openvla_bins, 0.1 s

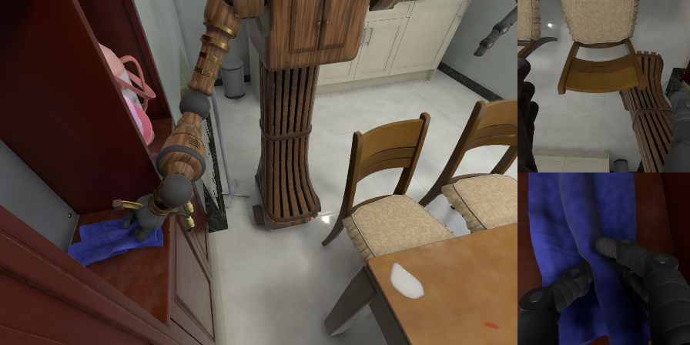R -348 152 704, -68 47 57, -22 -86 46, 6, tips 0 -13 145, 23 2 146, 0 11 148, -23 18 146. L 608 -308 605, 3 68 74, -98 18 -13, 126, tips 0 76 145, 23 -74 147, 0 -74 147, -23 -74 147. Camera 1524, -3 -68 -74

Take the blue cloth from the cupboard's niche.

129 122 122 128 126 130 0 128 128 128 128 128 128 128 128 128 128 128 128 128 128 128 128 128 128 255 128 128 128 128 128 128 128 128 128 128 128 128
